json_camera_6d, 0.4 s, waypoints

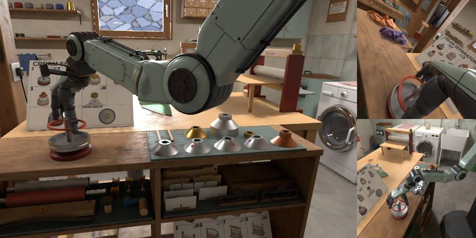R -345 9 740, -6 95 30, -69 -26 68, 105, tips 21 -6 149, 31 118 151, 3 117 150, -16 126 145. Camera 1199, 2 -95 -30
{"arm": {"position": [-0.345, 0.009, 0.740], "rotation": [-0.721, 0.168, -0.672, -0.691, -0.259, 0.675], "gripper": 0.105, "thumb": [0.021, -0.006, 0.149], "index": [0.031, 0.118, 0.151], "middle": [0.003, 0.117, 0.150], "ring": [-0.016, 0.126, 0.145]}}

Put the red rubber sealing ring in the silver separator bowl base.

{"arm": {"position": [-0.344, 0.029, 0.748], "rotation": [-0.723, 0.169, -0.669, -0.687, -0.269, 0.675], "gripper": 0.090, "thumb": [0.020, 0.001, 0.151], "index": [0.030, 0.116, 0.152], "middle": [0.003, 0.113, 0.150], "ring": [-0.016, 0.126, 0.145]}}
